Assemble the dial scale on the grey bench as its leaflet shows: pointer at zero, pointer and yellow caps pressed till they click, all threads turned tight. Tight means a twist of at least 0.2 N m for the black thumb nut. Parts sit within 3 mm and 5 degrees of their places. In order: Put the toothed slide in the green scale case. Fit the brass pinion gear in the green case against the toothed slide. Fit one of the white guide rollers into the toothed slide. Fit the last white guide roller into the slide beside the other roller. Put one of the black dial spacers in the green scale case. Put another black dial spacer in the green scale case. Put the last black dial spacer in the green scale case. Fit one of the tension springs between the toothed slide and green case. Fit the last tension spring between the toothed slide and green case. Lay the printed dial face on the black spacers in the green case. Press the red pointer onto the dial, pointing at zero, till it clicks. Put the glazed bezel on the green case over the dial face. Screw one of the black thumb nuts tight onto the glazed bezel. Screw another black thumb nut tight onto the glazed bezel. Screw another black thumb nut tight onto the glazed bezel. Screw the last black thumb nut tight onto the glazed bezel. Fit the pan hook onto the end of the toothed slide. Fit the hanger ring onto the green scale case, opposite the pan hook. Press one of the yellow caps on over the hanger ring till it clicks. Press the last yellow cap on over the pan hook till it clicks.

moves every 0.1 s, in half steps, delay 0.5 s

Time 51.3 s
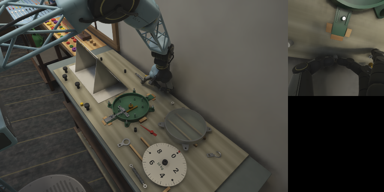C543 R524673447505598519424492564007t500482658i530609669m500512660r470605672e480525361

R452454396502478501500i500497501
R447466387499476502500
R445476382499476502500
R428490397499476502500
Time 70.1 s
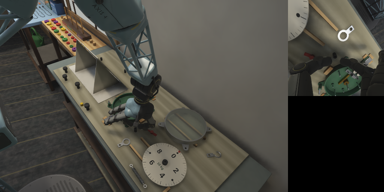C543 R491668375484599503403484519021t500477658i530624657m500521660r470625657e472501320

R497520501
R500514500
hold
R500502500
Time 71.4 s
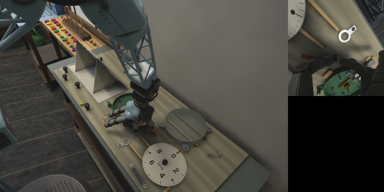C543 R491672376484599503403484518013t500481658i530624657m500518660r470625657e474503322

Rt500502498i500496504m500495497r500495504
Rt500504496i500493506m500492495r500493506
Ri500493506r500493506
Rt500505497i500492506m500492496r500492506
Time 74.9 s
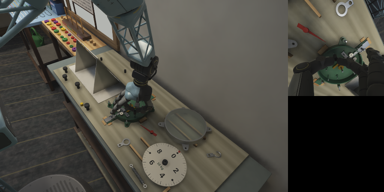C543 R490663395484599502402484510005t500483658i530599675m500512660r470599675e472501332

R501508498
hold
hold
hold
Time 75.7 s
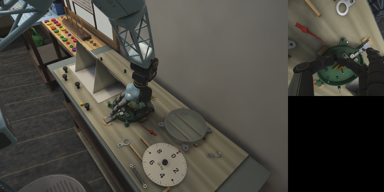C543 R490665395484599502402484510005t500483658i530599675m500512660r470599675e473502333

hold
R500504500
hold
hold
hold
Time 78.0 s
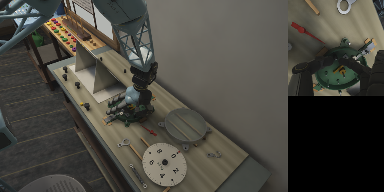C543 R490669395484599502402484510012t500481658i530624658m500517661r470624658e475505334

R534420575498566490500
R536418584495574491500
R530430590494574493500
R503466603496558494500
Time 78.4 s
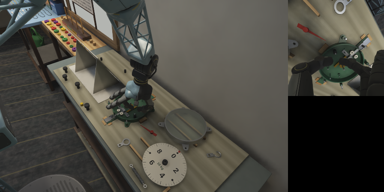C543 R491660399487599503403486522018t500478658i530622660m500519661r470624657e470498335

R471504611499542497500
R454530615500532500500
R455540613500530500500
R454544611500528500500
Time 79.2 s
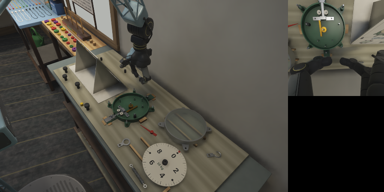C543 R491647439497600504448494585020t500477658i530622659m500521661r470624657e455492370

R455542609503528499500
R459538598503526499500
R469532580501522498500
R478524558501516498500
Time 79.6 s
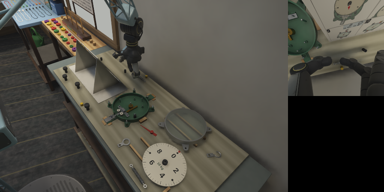C543 R483655460498600504465495594020t500477658i530622659m500521661r470624657e451498386

R485518537502510501500
R491514522502506501500
R494512515
hold
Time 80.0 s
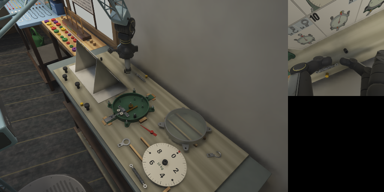C543 R473665483499600505487495599020t500477658i530622659m500521661r470624657e442511408

R500504500
hold
hold
hold
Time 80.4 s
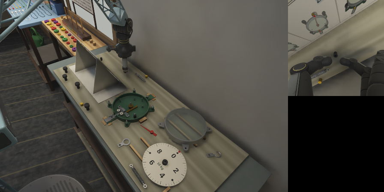C543 R471668490499600505492495600020t500477658i530622659m500521661r470624657e440515412

hold
hold
R499512497
R497524497t500504500i500502498m500498500
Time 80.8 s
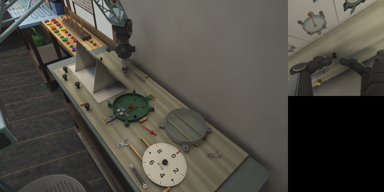C543 R471669490499600505492495600020t500477658i530622659m500521661r470624657e441516412

R497520497t500507500m500494500
hold
Ri500503497m500494500
R501500498t500503500m500494500
Rt500503500m500494500
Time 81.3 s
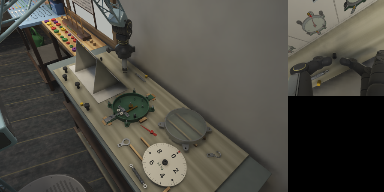C543 R471671489499600505492495600020t500477658i530622659m500520661r470624657e441517413

Rt500499499m500499499
Rt500501498i500502498m500497498r500498502
Rt500502497i500499500m500496496r500494505
Rt500503498i500498502m500495498r500493506
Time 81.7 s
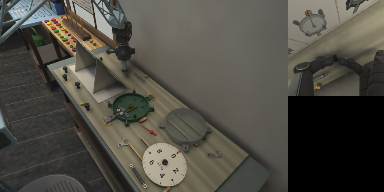C543 R471672489499600505492495600007t500483658i530621660m500514661r470624657e441517413

Ri500498502r500492506
Rt500504498i500498501m500495498r500492506
Rt500505498i500497502m500494497r500492506
R501498498i500495503m500493497r500492505
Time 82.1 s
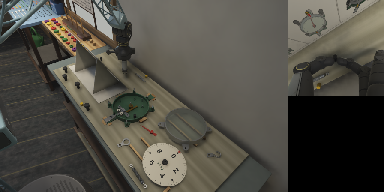C543 R471672489499600505492495600006t500483658i530619662m500512660r470623659e441517413

R504488491i500492505r500492505
R509476478t500505497i500492505r500492505
R521470450i500492505r500492505
R532474422i500492505r500492505
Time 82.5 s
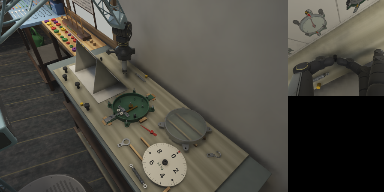C543 R471672489499600505492495600005t500483658i530615665m500512660r470613666e441517413

R539476399i500492505r500493503
R543476390
R544474388
R546474389i500499500r500498501
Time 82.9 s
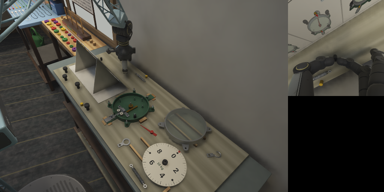C543 R473668484500600505492495600005t500483658i530607670m500512660r470604672e442513409

R547474387
R547476387
R543488390498502499500i500498501
R540500398
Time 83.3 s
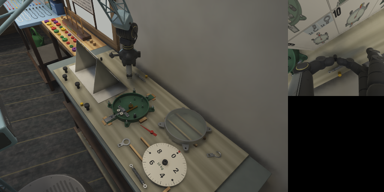C543 R481663462500600506492494600005t500483658i530599675m500512660r470597675e448503395

R533506416
R526508437
R518508458
R511510472
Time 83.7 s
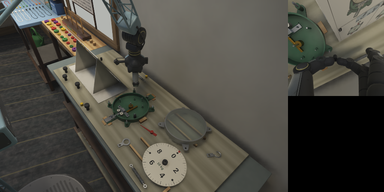C543 R491658439500600506492494600005t500483658i530598675m500512660r470595676e453495380

R507512483
R504516491
R501512498
hold
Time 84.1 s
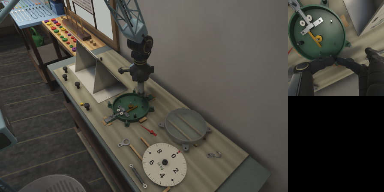C543 R497660425500600505493495600005t500483658i530596676m500512660r470595676e457494371

hold
hold
hold
hold
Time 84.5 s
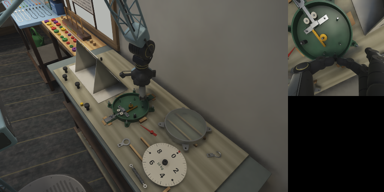C543 R498662422500600505493495600005t500483658i530596676m500512660r470595676e458495371

hold
R502500501
hold
R501502503
R502504501
R502504501
hold
R502502501
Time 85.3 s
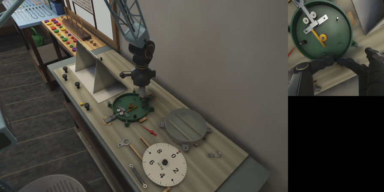C543 R498663423500600505493495600005t500483658i530596676m500512660r470595676e458496371

R502504501
R500506500
R498508499
hold
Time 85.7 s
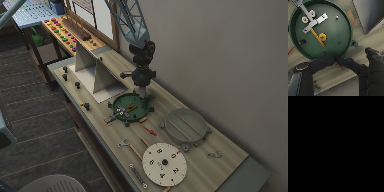C543 R498663423500600505493495600005t500483658i530596676m500512660r470595676e459497371

hold
hold
R500508500
R500516500
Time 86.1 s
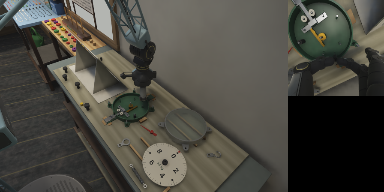C543 R498664423500600505493495600005t500483658i530596676m500512660r470595676e459497372

R500520500
R500518500502500501500
R500510500
hold
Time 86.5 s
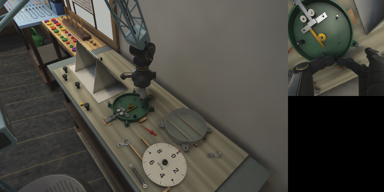C543 R498665423500600505493495600005t500483658i530596676m500512660r470595676e459498372

hold
hold
hold
Rt500503498m500496498
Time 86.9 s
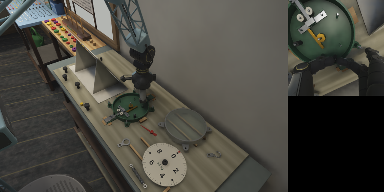C543 R498669423500600505493495600005t500483658i530596676m500512660r470595676e461500373

Rt500499500m500499500
Rm500501500
hold
Rt500498500i500502499m500502500r500502499
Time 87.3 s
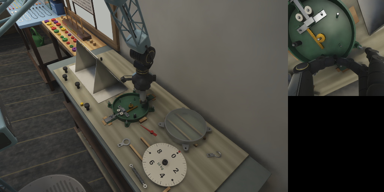C543 R498669423500600506493494600005t500483658i530596676m500512660r470595676e461500372

Ri500515492m500504500r500515492
Ri500517490r500517491
Ri500515490r500516490
Ri500510493r500516489
Ri500512491r500513490
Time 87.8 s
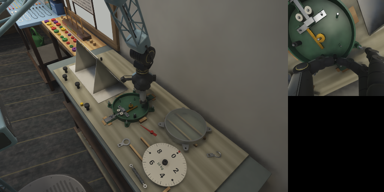C543 R498669423500600506493494600006t500483658i530596676m500513660r470595676e461500372

Ri500510492r500510492
hold
Rr500504496
hold
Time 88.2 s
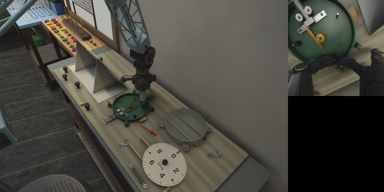C543 R498669423500600506493494600011t500481658i530613667m500516660r470612667e461500372

Ri500501499
R500490500r500504496
R497472501
R490458513498500499500t500497500m500504500
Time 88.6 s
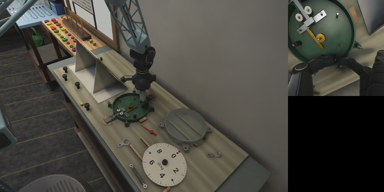C543 R498669423500600506493494600012t500481658i530624658m500516660r470622660e461500372

R479452530494498500500t500496500m500505500
R463450554489498500500i500502498
R448446578487498499500
R436450592487498499500
R430460601489498500500
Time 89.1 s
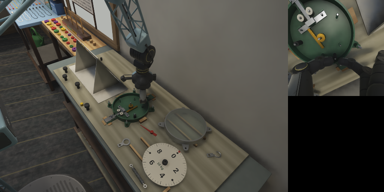C543 R498665423500600506493494600012t500481658i530623658m500516660r470622660e459497372

R427476604494498500500
R428488605498496499500
R427498604
R427506604500498500500
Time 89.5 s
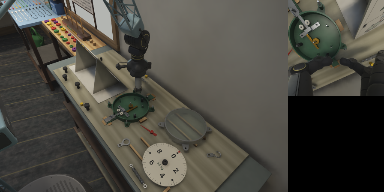C543 R489654436500600499492501600020t500477658i530623659m500521660r470622660e447491383

R426510606500498500500
R426512606500496500500
R427512604
R429512605502496501500
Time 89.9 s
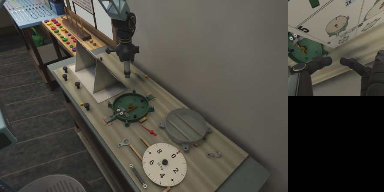C543 R474650457501600495490505599020t500477658i530623659m500521660r470622660e437493396

R427512604
R427512604
R427512604501498498500
R427516602501496498500
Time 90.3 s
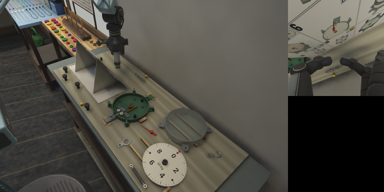C543 R459652479501600494488506599020t500477658i530623659m500521660r470622660e429500410

R433528594
R446546577502498501500
R462552556502498501500
R476542538
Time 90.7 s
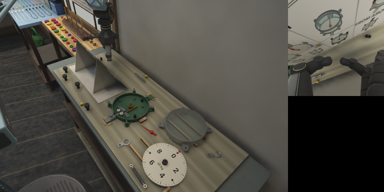C543 R445654498500600494487506599020t500477658i530623659m500521660r470622660e423507419

R485526522
R493520512
R497516507
hold
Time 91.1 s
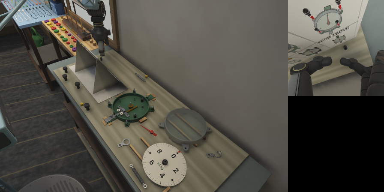C543 R430662519501600494485506599021t500477658i530623659m500521660r470622660e413524433

hold
hold
hold
hold
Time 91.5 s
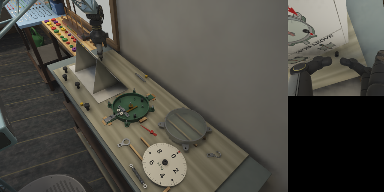C543 R427668524501600494484506599021t500477658i530623659m500521660r470622660e412530436

R496512498
R494522498t500504500i500502498m500498500r500503497
R495520496t500507500m500494500
hold
